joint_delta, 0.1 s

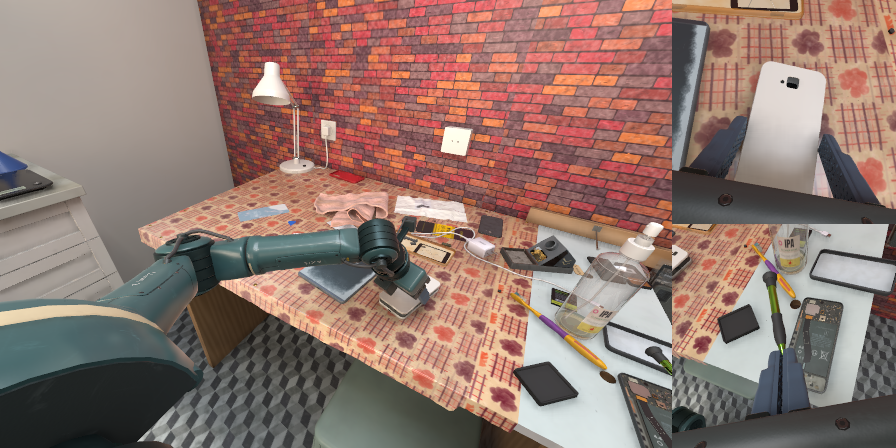R joints 63 77 -62 131 -110 53 24, 452 -222 123, 58 39 -71, 55 -84 -1, 1. L joints 61 46 -66 106 -132 71 42, 557 180 35, 56 -13 -82, -25 -97 -2, 70. Torso joints 253. Base. Head 35 30. Camera 103 52 455, 71 49 -51, 57 -82 0

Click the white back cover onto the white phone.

R500500500500500500500499 L492500497498491492502498 B500500500
